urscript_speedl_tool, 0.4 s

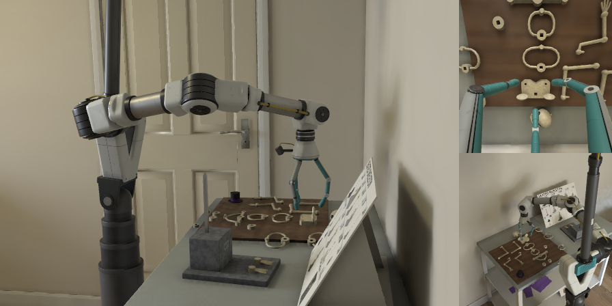R 231 415 1563, 0 100 0, 65 0 76, 81, tips 0 -47 200, 41 24 199, -40 23 199. Camera 485, 0 16 99, 100 3 0

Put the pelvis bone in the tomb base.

speedl(in_tool([-0.001, 0.002, 0.044, 0.00, 0.00, 0.00]), a=5)
rq_move(137)
set_thumb([0.000, 0.000, 0.000])
set_index([0.000, 0.000, 0.000])
set_middle([0.000, 0.000, 0.000])
